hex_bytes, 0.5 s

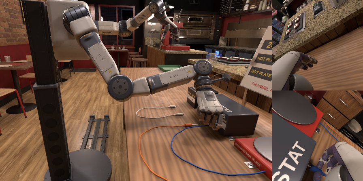R 284 317 528, 2 100 0, 7 0 -100, 0, tips 18 37 105, 19 56 107, 6 45 63, -10 43 56, -22 41 51. L 216 17 1078, 0 100 0, -93 0 -36, 96, tips 15 12 123, 21 -106 124, 4 -106 125, -13 -107 122, -28 -104 102. Base. Camera 347, 1 32 95, 100 -2 0

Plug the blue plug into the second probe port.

8A57F7808800800800FFF800800800800800800800800800800800800800800800800800800800800800000800800800800800800800800800800800800800800800800800800
